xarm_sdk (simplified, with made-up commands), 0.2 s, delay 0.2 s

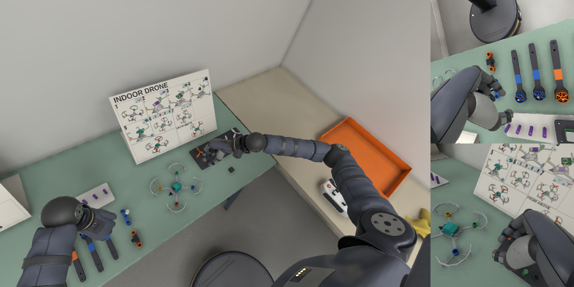R 572 -112 90, -3 45 -89, 97 23 8, 6, tips 15 31 125, 16 62 125, 6 44 75, -10 40 66, -22 39 60. L 578 329 122, 56 12 -82, 72 42 55, 16, tips 15 -25 124, 15 -69 126, 7 -43 74, -10 -40 66, -21 -39 59. Base. Camera 303 214 845, 35 -44 -83, -61 -78 16
right.set_servo_cartesian([572.1, -111.6, 89.8, 174.8, -26.2, 105.7])
right.set_gripper_position(55)
right.move_thumb(15.1, 31.4, 124.5)
right.move_index(15.7, 61.7, 125.2)
right.move_middle(6.4, 43.5, 74.7)
right.move_ring(-9.8, 40.4, 66.5)
right.move_little(-21.6, 39.0, 60.1)
left.set_servo_cartesian([578.0, 328.9, 122.4, 146.2, 8.6, 114.4])
left.set_gripper_position(139)
left.move_thumb(14.9, -25.3, 123.8)
left.move_index(15.4, -68.5, 125.8)
left.move_middle(6.7, -43.5, 74.1)
left.move_ring(-9.9, -40.1, 66.0)
left.move_little(-21.0, -38.8, 59.3)
base.move(0.0, 0.0, 0.0)

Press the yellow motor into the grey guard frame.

right.set_servo_cartesian([592.7, -143.4, 72.4, 177.9, -32.6, 105.5])
right.set_gripper_position(60)
right.move_thumb(15.2, 31.2, 124.6)
right.move_index(15.8, 62.6, 125.3)
right.move_middle(6.4, 44.1, 74.4)
right.move_ring(-9.8, 40.4, 66.6)
right.move_little(-21.4, 39.0, 60.2)
left.set_servo_cartesian([578.1, 329.3, 122.2, 146.2, 8.6, 114.4])
left.set_gripper_position(134)
left.move_thumb(15.0, -25.4, 123.9)
left.move_index(15.3, -68.3, 125.8)
left.move_middle(6.7, -43.2, 73.7)
left.move_ring(-10.0, -40.6, 65.5)
left.move_little(-20.7, -38.9, 59.3)
